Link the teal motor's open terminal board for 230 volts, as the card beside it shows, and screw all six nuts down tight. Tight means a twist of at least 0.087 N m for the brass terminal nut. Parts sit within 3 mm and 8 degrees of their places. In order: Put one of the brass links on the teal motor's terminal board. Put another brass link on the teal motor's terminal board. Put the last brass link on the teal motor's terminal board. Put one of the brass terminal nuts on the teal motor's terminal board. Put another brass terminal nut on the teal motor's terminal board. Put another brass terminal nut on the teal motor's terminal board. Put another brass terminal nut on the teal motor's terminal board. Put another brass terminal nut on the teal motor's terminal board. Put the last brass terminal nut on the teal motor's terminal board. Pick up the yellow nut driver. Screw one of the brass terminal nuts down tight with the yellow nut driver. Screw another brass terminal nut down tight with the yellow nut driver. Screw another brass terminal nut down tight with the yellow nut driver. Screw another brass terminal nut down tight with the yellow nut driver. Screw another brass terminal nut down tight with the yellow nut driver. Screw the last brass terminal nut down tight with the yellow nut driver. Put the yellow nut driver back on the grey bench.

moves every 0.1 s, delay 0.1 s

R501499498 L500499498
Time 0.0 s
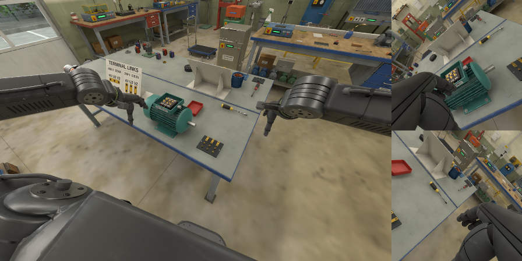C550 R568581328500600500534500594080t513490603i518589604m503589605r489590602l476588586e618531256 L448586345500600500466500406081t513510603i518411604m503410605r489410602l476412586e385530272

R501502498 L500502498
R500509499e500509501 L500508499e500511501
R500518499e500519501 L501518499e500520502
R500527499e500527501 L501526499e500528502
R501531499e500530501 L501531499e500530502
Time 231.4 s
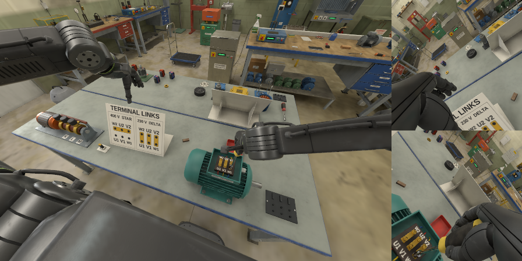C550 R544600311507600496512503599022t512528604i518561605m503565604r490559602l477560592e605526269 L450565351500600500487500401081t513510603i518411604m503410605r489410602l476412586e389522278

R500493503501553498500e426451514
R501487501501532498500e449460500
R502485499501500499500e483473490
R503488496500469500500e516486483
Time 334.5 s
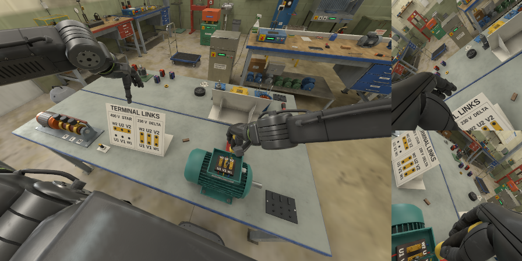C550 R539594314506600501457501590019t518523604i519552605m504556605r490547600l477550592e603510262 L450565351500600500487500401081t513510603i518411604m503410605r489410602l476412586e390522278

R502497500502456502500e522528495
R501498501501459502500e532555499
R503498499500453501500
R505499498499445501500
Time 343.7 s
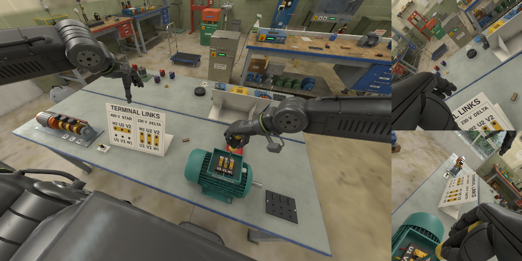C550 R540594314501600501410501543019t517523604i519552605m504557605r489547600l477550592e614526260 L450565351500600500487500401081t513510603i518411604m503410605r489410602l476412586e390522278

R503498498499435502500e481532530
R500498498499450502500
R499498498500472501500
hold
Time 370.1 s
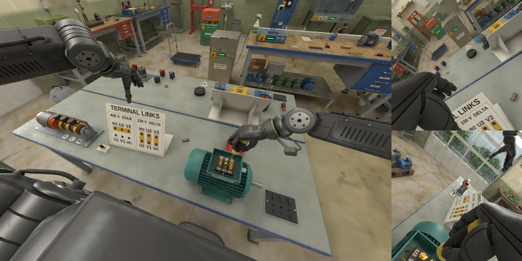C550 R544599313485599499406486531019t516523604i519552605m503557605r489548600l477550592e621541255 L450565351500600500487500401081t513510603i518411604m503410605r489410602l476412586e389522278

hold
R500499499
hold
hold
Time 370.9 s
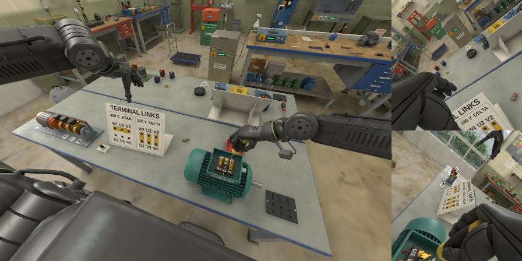C550 R544599313485599500417487554019t514523604i519552605m503557605r489549601l477550592e620534254 L450565351500600500487500401081t513510603i518411604m503410605r489410602l476412586e389522278

hold
hold
R501499499
Rt503527490i499493498
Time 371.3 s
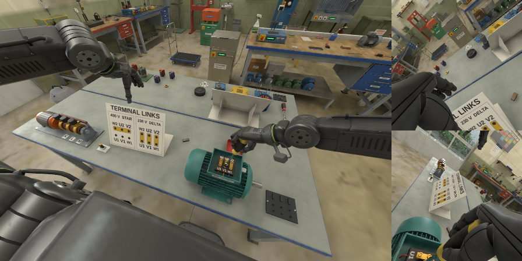C550 R544599313484599501424487563019t514523604i519551605m504557605r489549601l477550592e618525253 L450565351500600500487500401081t513510603i518411604m503410605r489410602l476412586e390522278

R496499499499505497500e487483509
R490499500498511493500e471464517
R486499500497515491500e468464520
R485499501498517491500e480485516
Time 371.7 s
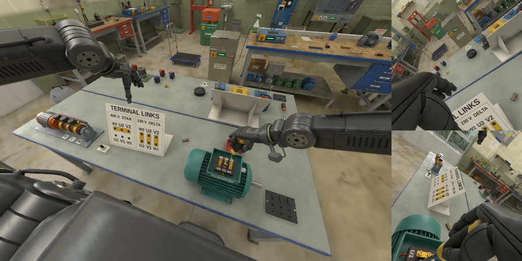C550 R542599313488599500428491569019t515523604i519552605m504557605r489549601l477550592e614520256 L450565351500600500487500401081t513510603i518411604m503410605r489410602l476412586e389522278

R489499501499514493500e493503511
hold
Rt504527489
hold
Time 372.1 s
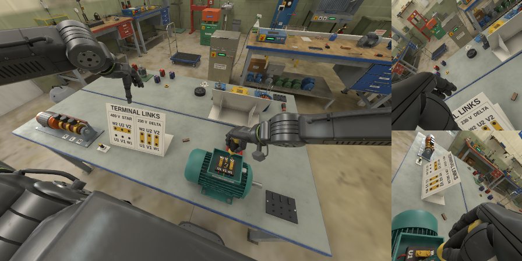C550 R539599314496600500437498578019t514522604i519551605m504557605r489549601l477550592e610517260 L450565351500600500487500401081t513510603i518411604m503410605r489410602l476412586e390522278

hold
R500500499500512500500
R499500499500522500500
R500499500500531500500t506527489
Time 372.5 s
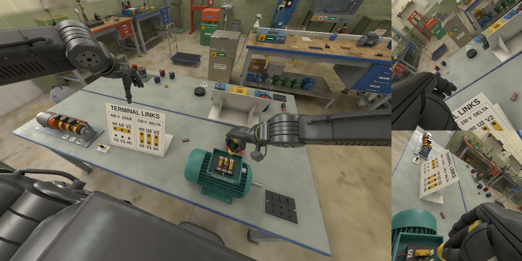C550 R539599314496600500439498580019t514523604i519551605m504557605r489549601l477550592e610518260 L450565351500600500487500401081t513510603i518411604m503410605r489410602l476412586e389522278

R500499500501531501500
R501499500501523501500
hold
hold
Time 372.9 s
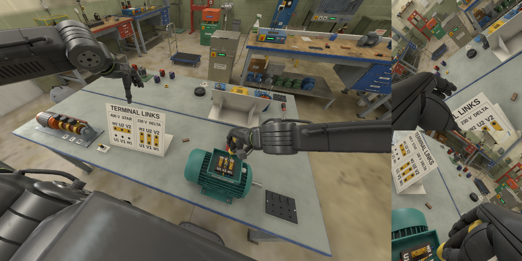C550 R539599314496600501469498595019t514523604i519551605m504557605r489549601l477550592e611524262 L450565351500600500487500401081t513510603i518411604m503410605r489410602l476412586e390522278

hold
Rt507527489i498493497
hold
hold
R501499499500502500500t508527489
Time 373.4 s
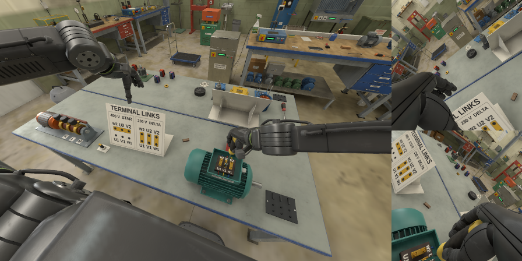C550 R539599314496600501471497596019t514522604i518551605m504557606r489550601l477550592e611525263 L450565351500600500487500401081t513510603i518411604m503410605r489410602l476412586e390522278

hold
R501500498
hold
hold
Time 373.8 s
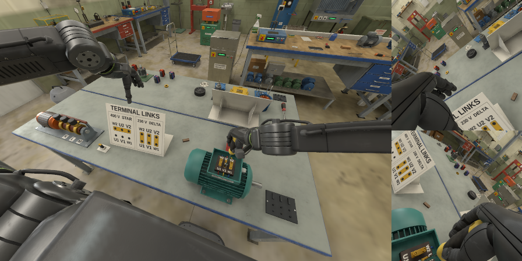C550 R539599314496600501472498596019t515523604i518551605m504557605r489549601l477550592e611525263 L450565351500600500487500401081t513510603i518411604m503410605r489410602l476412586e390522278

Rt508527489i499493498
hold
R502499499500495500500e499495498
R502499499500485500500
R502500498500478500500
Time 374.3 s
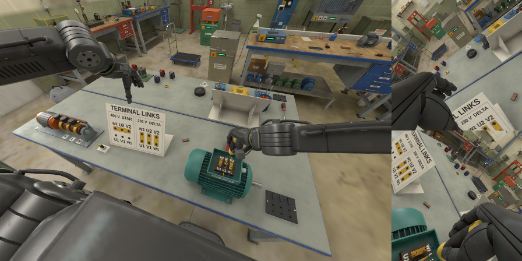C550 R539599314496600501472497596019t516523604i518551605m504557605r489549601l477550592e611524263 L450565351500600500487500401081t513510603i518411604m503410605r489410602l476412586e390522278

R502499498500477500500t506529488i498490497m500483493l500498500
R502499498500482500500e500494496
Rt502527489i499489496
R500495499e502500498
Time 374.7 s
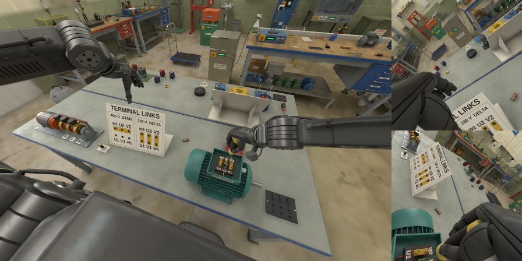C550 R539599314496600500447498585017t521525604i517553605m502556605r490546600l477549592e612521260 L450565351500600500487500401081t513510603i518411604m503410605r489410602l476412586e390522278

R500487498500499500500t500526490i499487496m502483493r500498499e502497496
R501484498500492500500
R502485500500480500500t499527489i499488496e499490495
R504492502500469500500t495526490e504507498
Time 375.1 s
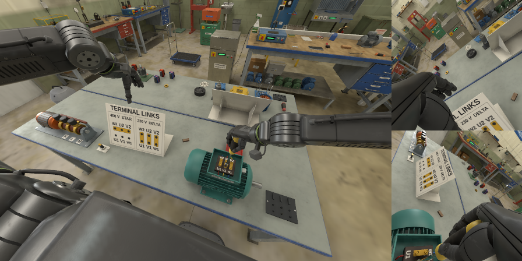C550 R539598314496600500444498583016t522524604i518552606m503555605r490545599l477548592e612520259 L450565351500600500487500401081t513510603i518411604m503410605r489410602l476412586e389522277

R504497506500461500500e511531503
R505498508500452500500t492525489i499488495r500502502e512552510
R506498508500443501500e504557518
R507497508500435502500t491526489e489552529
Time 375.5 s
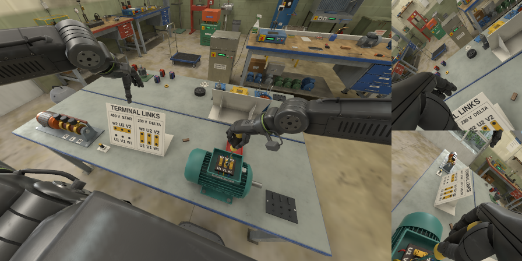C550 R541594316498600498418499558015t524525604i518552606m503554605r490544599l477548592e615527260 L450565352500600500487500401081t513510603i518411604m503410605r489410602l476412586e390522278

R506496508500430502500t491526489i499489496r501498500e473538538
R503496506500442502500e469523536
R500497503500464502500
Rt491526489i500489497r500497499
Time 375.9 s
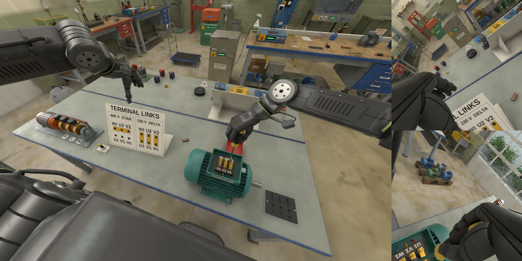C550 R543594319499600496402498479016t522525604i517552605m503555606r490545601l477548592e609541269 L450565351500600500487500401081t513510603i518411604m503410605r489410602l476412586e389522277

hold
R502500497t490527489
R502500498500500499500
Rt491527489i499491497r501496498
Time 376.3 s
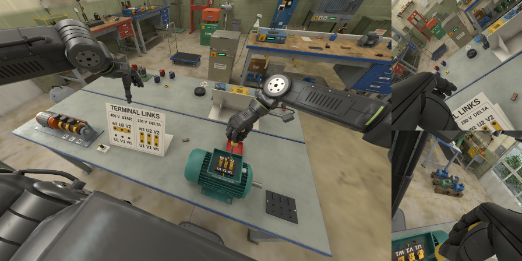C550 R543593320498600496406497466016t520524604i518551605m503555606r490545601l477548592e607542272 L450565351500600500487500401081t513510603i518411604m503410605r489410602l476412586e390522278

R499500497501501500500
R497500489503507501500
R495500481505513502500
R495502479505516502500
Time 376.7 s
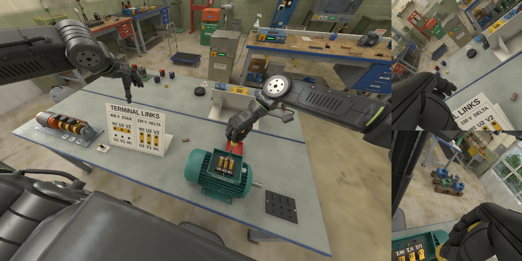C550 R542594319498600497405497468017t519523605i518551605m503555606r490546601l477548592e608542271 L450565351500600500487500401081t513510603i518411604m503410605r489410602l476412586e390522277

R496504482503515501500t492529488i499492497m501484493
R498507489501510501500
R499510495
R500509499e500501500
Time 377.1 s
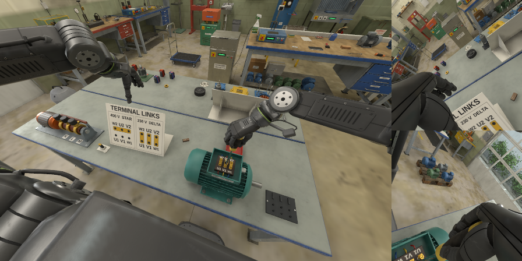C550 R540595314497600502401497483017t518523605i518551605m503555606r490547601l477548592e613541265 L450565351500600500487500401081t513510603i518411604m503410605r489410602l476412586e389522278

R500507499e499500501
R500504499t492528488r501494497
R501503497
hold
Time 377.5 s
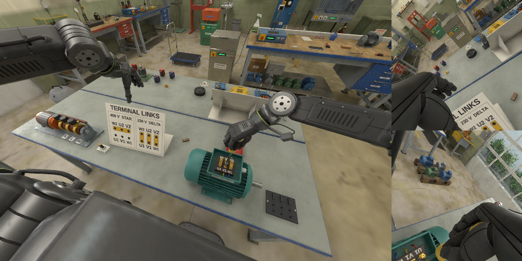C550 R540598314497600501401497486017t517523605i517551605m503555606r490547601l477548592e614541265 L450565351500600500487500401081t513510603i518411604m503410605r489410602l476412586e390521277

hold
R501502499
hold
hold
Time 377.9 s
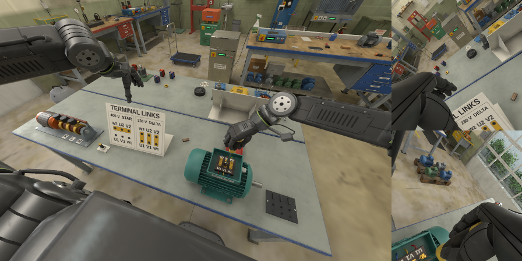C550 R540598314496600502401497486018t517522605i517550605m503555606r490547601l477548592e614542265 L450564352500600500487500401081t513510603i518411604m503410605r489410602l476412586e390521278

R509497498500488504500
R517493496501478507500
R519496496501479509500
R515502496501488508500
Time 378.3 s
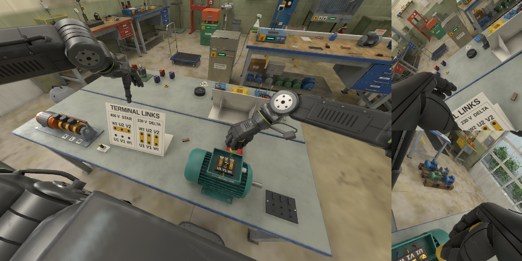C550 R542597314495600501402495479018t516522605i517550605m503555606r490547601l477548592e614544265 L450565351500600500487500401081t513510603i518411604m503410605r489410602l476412586e390521278

R509506497m501485493r501493496
R503505497500502502500
R499503498498519500500e508498490
R496502499496534500500
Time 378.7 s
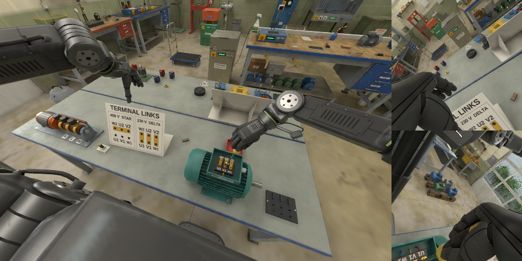C550 R546598313486599501407487466018t516522605i517550605m504555606r490548601l477548592e615548263 L450564351500600500487500401081t513510603i518411604m503410605r489410602l476412586e389522278

R496501499496532501500t495529489i500494498r501493497
hold
R500501499499507501500
hold
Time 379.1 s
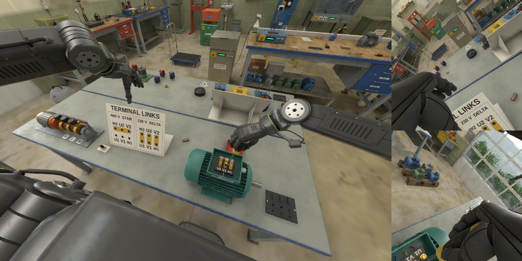C550 R545599313486599501401486497018t515522605i518550605m504555606r490548601l477548592e619547259 L450565352500600500487500401081t513510603i518411604m503410605r489410602l476412586e390522278

hold
R498501499498520500500e506488490
R498501498496536500500
R499501498497534501500t496529489m501485494r501493496
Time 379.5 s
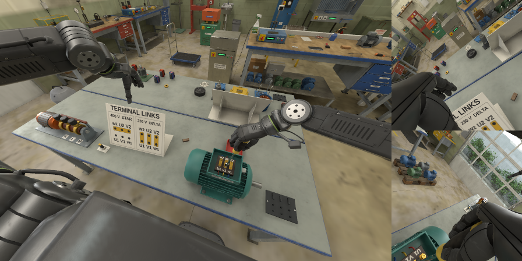C550 R545599313486599501401486500018t515522605i518550605m504555606r490548601l477548592e620546258 L450565351500600500487500401081t513510603i518411604m503410605r489410602l476412586e390522278

R499501497498520502500
R500501499
Rt497530488m500486494
R500501500500500500500
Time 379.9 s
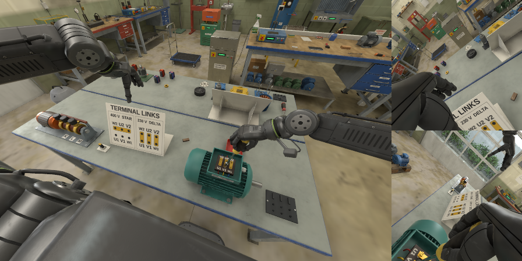C550 R544598313486599502407486533018t515521605i518550605m505555606r490548600l477548592e622540254 L450564352500600500487500401081t513510603i518411604m503410605r489410602l476412586e390521278

R500501499500502500500
R499501499499514500500
R499501499497528500500t498529488r501493496e494464499
R498501499496533501500
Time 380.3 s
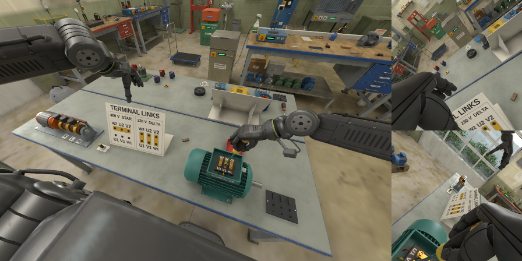C550 R544598313486599502408486538018t515522605i518550605m505556606r490548600l477548592e622539253 L450564351500600500487500401081t513510603i518411604m503410605r489410602l476412586e390521278

R499501498498523501500
R499501498499511501500
R500501499
hold
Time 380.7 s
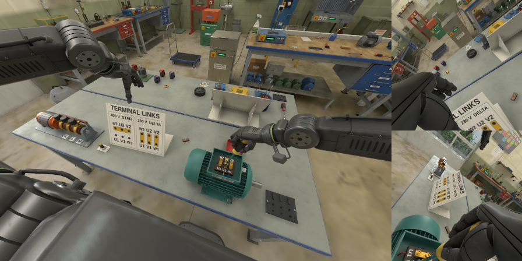C550 R544598313486599503423487563018t516522604i518550605m505556606r490548600l477548592e619527254 L450565352500600500487500401081t513510603i518411604m503410605r489410602l476412586e390522278

Rt499529489r501494497
R501501499500505500500e497495502
R500501498498515500500e498497501
R499501498497525500500e504512499
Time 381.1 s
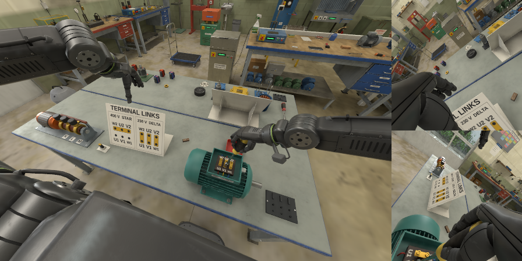C550 R544598313486599503425487564018t517522604i518550605m505556606r490548600l477548592e618526253 L450565352500600500487500401081t513510603i518411604m503410605r489410602l476412586e389522278

R498501500496530500500
R500500501498524501500
R501500501500514501500
R501499500
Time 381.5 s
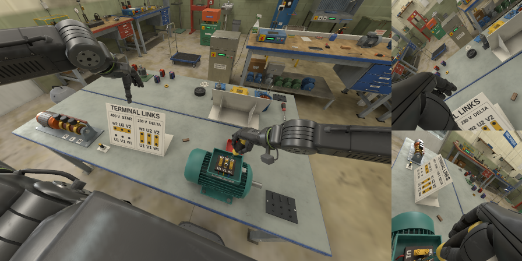C550 R544599313487599502443491582018t517522604i518550605m505556605r490548600l477548592e620530253 L450565352500600500487500401081t513510603i518411604m503410605r489410602l476412586e390522278

hold
hold
R491499500499498493500
R483500501499496487500
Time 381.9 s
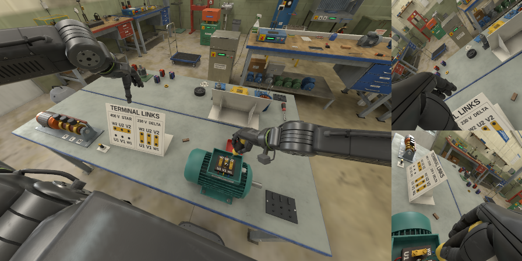C550 R544599314486599504450490586018t517522604i518551605m505556606r490548600l477548592e620532253 L450565351500600500487500401081t513510603i518411604m503410605r489410602l476412586e390522278

R483500502499495488500
R490500501500495493500
R497499500500496497500
hold
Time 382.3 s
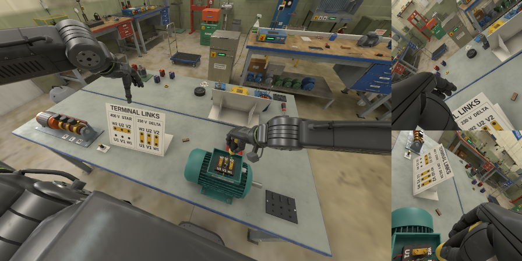C550 R539599314498600502445497584018t517522604i518551605m505556606r490548600l477548592e615528260 L450565351500600500487500401081t513510603i518411604m503410605r489410602l476412586e390521278

hold
hold
hold
hold
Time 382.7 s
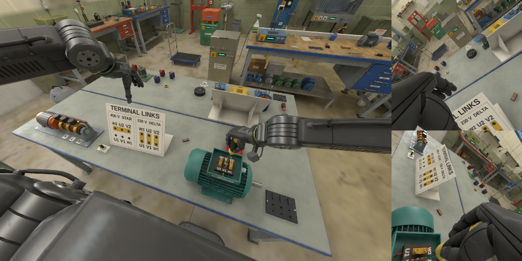C550 R539599314499600502443498582018t517522604i518551605m505556606r490548600l477548592e614527261 L450565351500600500487500401081t513510603i518411604m503410605r489410602l476412586e389522278

hold
R500499498
hold
hold
hold
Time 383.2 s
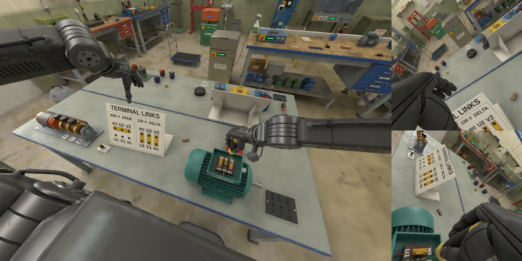C550 R539599314499600502444498583018t517523604i518551605m505556606r490548600l477548592e614527260 L450565351500600500487500401081t513510603i518411604m503410605r489410602l476412586e390522278

hold
Rt498522493i499495498m500489496r500496498
Rt499508498i500498499m500496499r500498499
Rt500499500i500501500m500501500r500501500l500501500
Rt500499500i500501500r500502500l500502500
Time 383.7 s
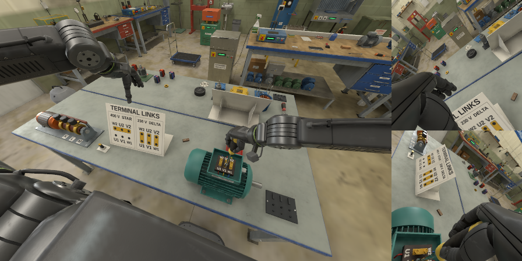C550 R539599314499600502444498582019t518522605i518551605m504556606r490548600l477548592e614527260 L450565351500600500487500401081t513510603i518411604m503410605r489410602l476412586e390522278

Rt499498500i500502500m500502500r500502500l500503500
Ri500502500m500502500r500502500l500503500
Rt499495500i500508500m500505500r500506501l500507500
Rt497491500i500515500m500510500r500514501l500515500
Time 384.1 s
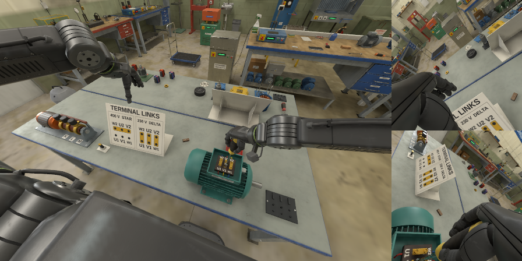C550 R539599314499600502444498582024t518519605i519554605m504559606r490551600l477551592e614527260 L450565351500600500487500401081t513510603i518411604m503410605r489410602l476412586e390522278

Rt496488500i499519500m499514500r500519502l498518501
Rt496490500i499513500m499510499r500516501l500515500
hold
Ri500501500r500504500l501504499
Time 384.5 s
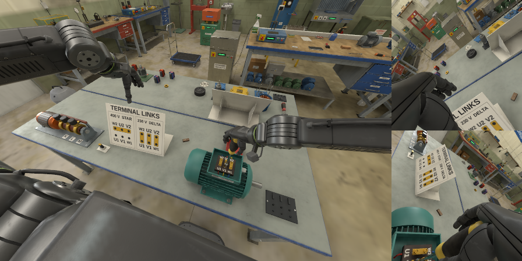C550 R539599314499600502444498582050t514509605i518572605m504572606r490569602l476570593e614527260 L450565351500600500487500401081t513510603i518411604m503410605r489410602l476412586e390522278

Rl500503499
hold
hold
hold
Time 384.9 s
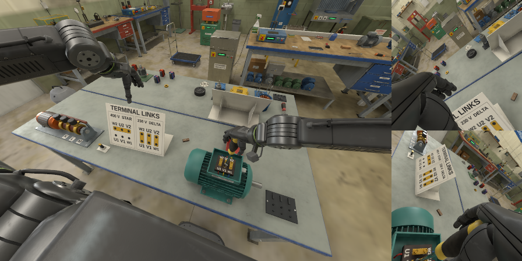C550 R539599314499600502444498582054t513506605i518573605m504573605r490573602l477574591e614527260 L450565351500600500487500401081t513510603i518411604m503410605r489410602l476412586e390522278

R500496498
R500491498
R500483498
R501475499
R501462499
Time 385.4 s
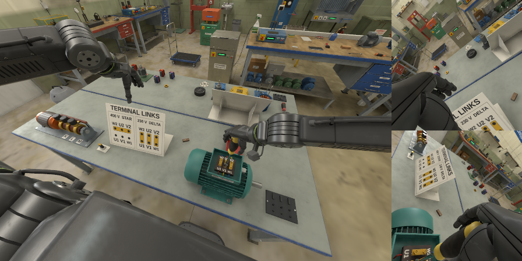C550 R539596314499600502444498582054t513506605i518573605m504573605r490573602l477574591e614526260 L450565351500600500487500401081t513510603i518411604m503410605r489410602l476412586e390522278

R501453499
R500455498
R500465498
R500480498
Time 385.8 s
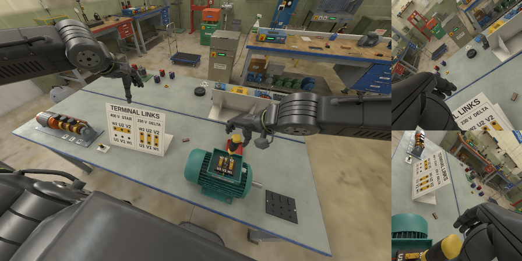C550 R539585314499600502444498583054t513506605i518573605m504573605r490573602l477574591e614518255 L450565351500600500487500401081t513510603i518411604m503410605r489410602l476412586e390522278

hold
hold
hold
hold
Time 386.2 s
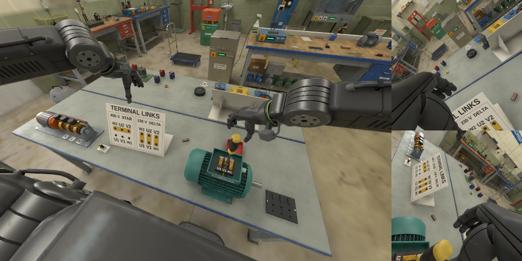C550 R539578314499600502444498583054t513506605i518573605m504573605r490573602l477574591e614516254 L450565352500600500487500401081t513510603i518411604m503410605r489410602l476412586e390522278

hold
hold
R501506498500496500500t500504500i500496500m500496500r500496500l500497500e500502502
R501515497500492500500e501506503
R502528497501488499500
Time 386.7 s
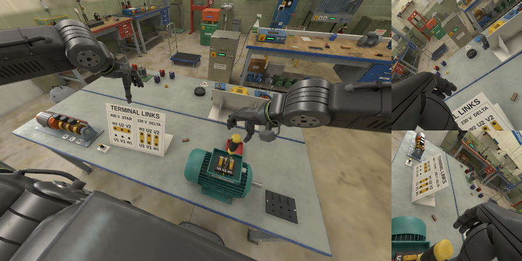C550 R539579314499600502442498581051t513507605i518571605m504571605r490571602l477572591e614516254 L450565351500600500487500401081t513510603i518411604m503410605r489410602l476412586e390522278

R501537497501485498500t500507500i500497500m500498500
R501539497501483498500t500501500i500499500m500499500
R501534497501482498500t500506499i500496500m500498500
R501526498501482498500t500498500i500501500m499500500
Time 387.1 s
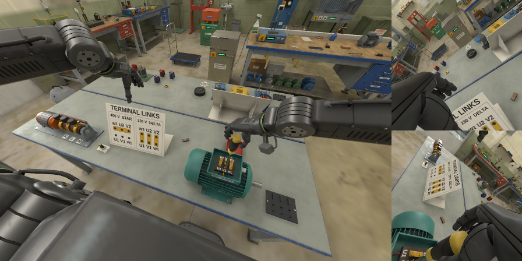C550 R539591314501600502428499570043t513512605i518568605m504569605r490569602l477571591e614522257 L450565351500600500487500401081t513510603i518411604m503410605r489410602l476412586e390522278

R500518498501483498500m500501500
R500511498501485498500m500501500
R500506498501487498500e500507504
R501503498501492499500e499503503
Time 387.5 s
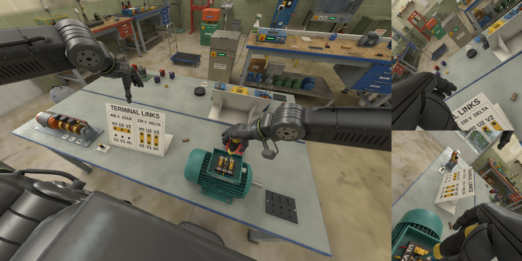C550 R539597314502600503417500556045t513511605i518568605m503569605r490569602l477571591e615527259 L450565351500600500487500401081t513510603i518411604m503410605r489410602l476412586e390522278

hold
hold
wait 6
Rt500505500i500495500m500495500r500495500l500494500
hold
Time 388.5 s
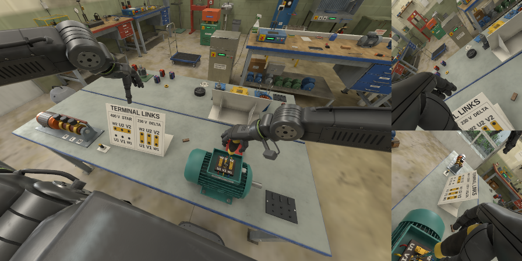C550 R539598314503600504413501550045t513511605i518569605m503569605r490569602l477571591e615528260 L450565351500600500487500401081t513510603i518411604m503410605r489410602l476412586e390522278

R501499499i500495500m500495500r500495500l500494500
Rt500505500i500495500m500495500r500495500l500494500
Ri500495500m500495500r500495500l500494500
R501500498t500505500i500495500m500495500r500495500l500494500
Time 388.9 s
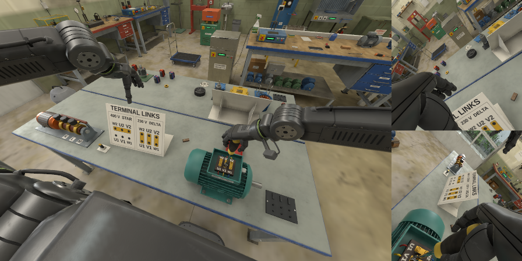C550 R539598314503600504413501550034t513516605i518563605m503563605r490563602l477564591e615528260 L450565351500600500487500401081t513510603i518411604m503410605r489410602l476412586e390522278

Rt500505500i500495500m500495500r500495500l500495500
Rt500501500i500495500m500499500r500495500l500495500
Ri500494500r500495500l500495500
Ri500494500r500495500l500495500
